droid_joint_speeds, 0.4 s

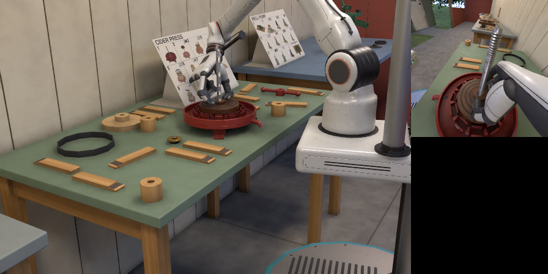R joints 33 34 94 4 101 -132, 495 -128 840, -38 22 -90, 45 89 2, 20, tips 25 38 154, 24 94 157, 9 64 89, -15 61 80, -31 60 72. Torso joints 420. Base. Camera 10 1393 1302, 32 -88 -34, -95 -32 -3

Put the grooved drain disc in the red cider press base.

[0.00, 0.04, 0.01, 0.03, -0.05, -0.01, 0.96, 0.000, 0.000, 0.000, 0.000, 0.000, 0.000, 0.000, 0.000, 0.000, 0.000, 0.000, 0.000, 0.000, 0.000, 0.000, 0.000, 0.000, 0.000, 0.000]
